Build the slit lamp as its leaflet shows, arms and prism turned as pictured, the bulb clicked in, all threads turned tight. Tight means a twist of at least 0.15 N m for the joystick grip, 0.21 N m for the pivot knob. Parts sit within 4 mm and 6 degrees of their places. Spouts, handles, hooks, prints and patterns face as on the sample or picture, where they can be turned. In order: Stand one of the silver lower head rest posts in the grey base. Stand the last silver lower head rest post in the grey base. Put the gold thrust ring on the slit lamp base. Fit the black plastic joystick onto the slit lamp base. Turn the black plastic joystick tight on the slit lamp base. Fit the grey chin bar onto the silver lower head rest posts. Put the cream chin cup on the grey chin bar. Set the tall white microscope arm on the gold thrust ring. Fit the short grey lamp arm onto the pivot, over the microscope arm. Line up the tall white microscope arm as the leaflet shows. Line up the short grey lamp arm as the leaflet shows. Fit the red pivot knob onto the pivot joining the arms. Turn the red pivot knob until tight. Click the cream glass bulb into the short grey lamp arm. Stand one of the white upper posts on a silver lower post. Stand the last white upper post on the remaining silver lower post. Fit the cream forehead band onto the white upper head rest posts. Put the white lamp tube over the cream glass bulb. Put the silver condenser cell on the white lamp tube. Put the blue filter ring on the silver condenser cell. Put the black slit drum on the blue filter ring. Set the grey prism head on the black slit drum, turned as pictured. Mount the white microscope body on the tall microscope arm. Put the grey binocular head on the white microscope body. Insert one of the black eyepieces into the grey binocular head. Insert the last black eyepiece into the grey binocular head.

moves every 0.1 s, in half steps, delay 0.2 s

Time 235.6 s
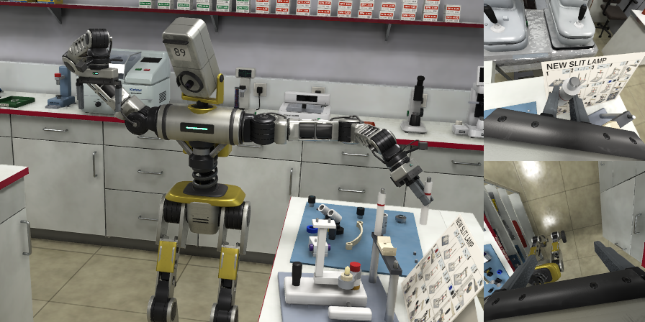C516 R394592703500600500401500517110e362560763 L640638639559570461446499416020e598610729

L451490405500498500500
L443492408
L437496412
L433500417501498498500
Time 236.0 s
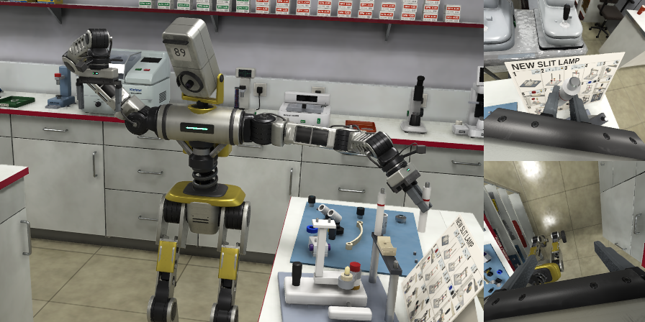C516 R394592703500600500401500517110e362560763 L631635618560571462447499415020e590613707

L432504421
L437510429
L446518442
L465528461500500500500
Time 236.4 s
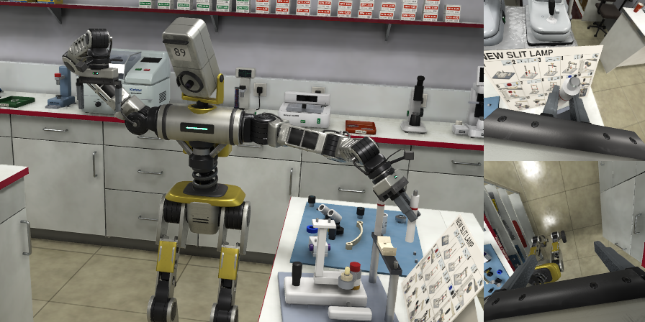C516 R394592702500600500401500517110e362560763 L617636601560571463448500415020e577613690

L477534477
L491526490
L497512497500500500500
L500504500
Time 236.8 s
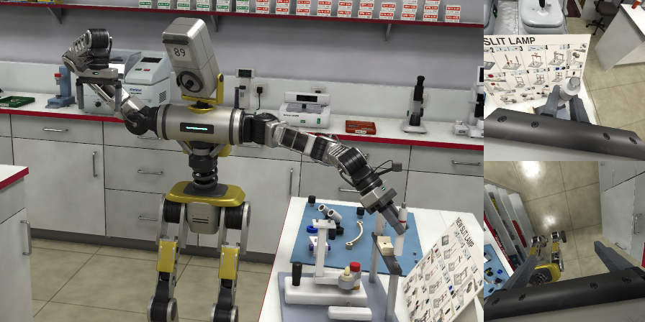C516 R394592702500600500401500517110e362560763 L610642593560571464448500414020e570614684

L499504502
hold
hold
hold
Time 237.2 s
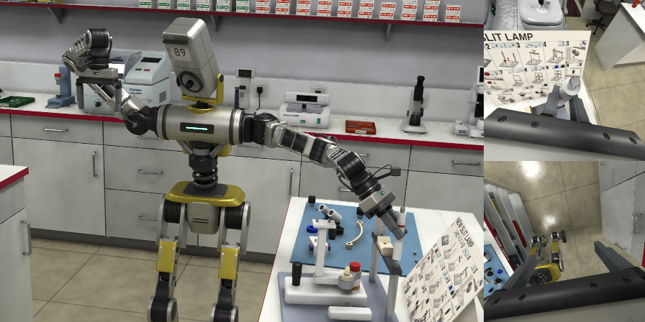C516 R394592702500600500401500517110e362560763 L610643593560571464448500414020e570615685

hold
L501500498500498500500
hold
L498500499
L499504502
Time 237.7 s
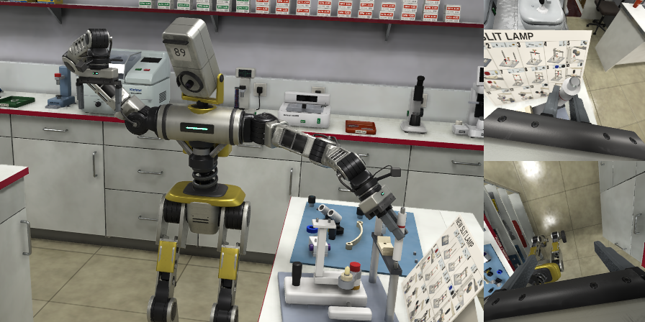C516 R394592702500600500401500517110e362560763 L610644593561571464449500414020e570615684

L502506501
L502508501
L500508500
L500508500
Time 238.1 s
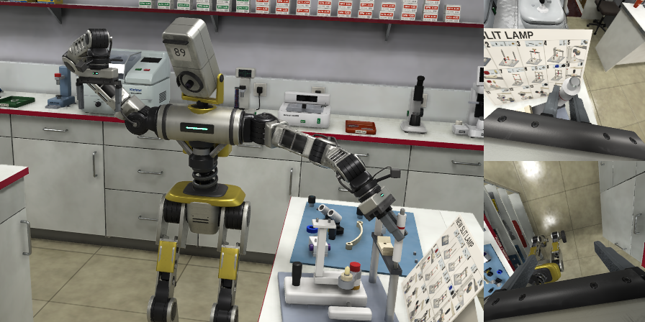C516 R394592702500600500401500517110e362560763 L610645593561571464449500414020e570615684

L500510500
hold
hold
hold
